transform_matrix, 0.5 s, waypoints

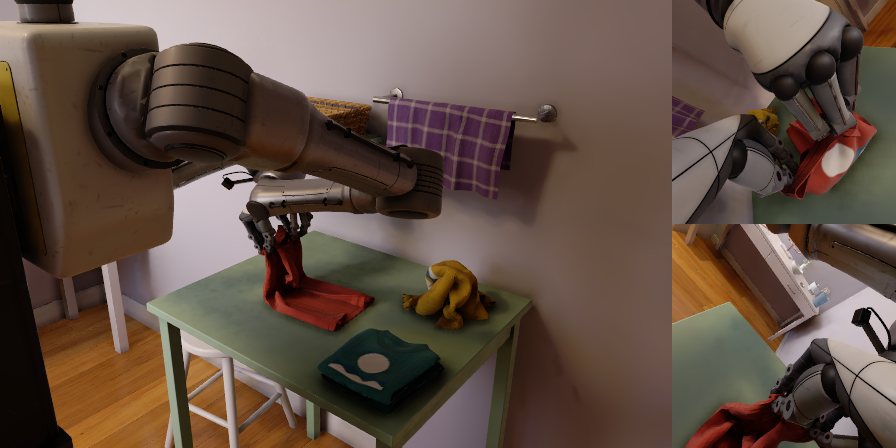R 537 156 137, 29 1 -96, -1 100 1, 0, tips 17 40 134, 26 55 136, 5 52 135, -11 52 132. L 643 162 136, 29 0 -96, -1 100 0, 0, tips 17 -44 135, 28 -56 136, 7 -56 135, -11 -51 131. Base. Camera -283 -734 662, 72 59 -36, 64 -77 0
right matrix: -0.956 -0.005 0.295 0.537 -0.003 1.000 0.007 0.156 -0.295 0.006 -0.956 0.137; gripper: 0.000; thumb: 0.017 0.040 0.134; index: 0.026 0.055 0.136; middle: 0.005 0.052 0.135; ring: -0.011 0.052 0.132
left matrix: -0.956 -0.006 0.293 0.643 -0.007 1.000 -0.002 0.162 -0.293 -0.004 -0.956 0.136; gripper: 0.000; thumb: 0.017 -0.044 0.135; index: 0.028 -0.056 0.136; middle: 0.007 -0.056 0.135; ring: -0.011 -0.051 0.131
base: 0.000 0.000 0.000

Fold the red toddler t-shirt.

right matrix: -0.956 -0.006 0.293 0.537 -0.004 1.000 0.005 0.150 -0.293 0.004 -0.956 0.140; thumb: 0.020 0.071 0.121; index: 0.021 0.036 0.127; middle: 0.005 0.043 0.130; ring: -0.011 0.053 0.132
left matrix: -0.956 -0.006 0.293 0.643 -0.008 1.000 -0.004 0.155 -0.293 -0.006 -0.956 0.139; thumb: 0.021 -0.075 0.120; index: 0.021 -0.040 0.128; middle: 0.006 -0.047 0.131
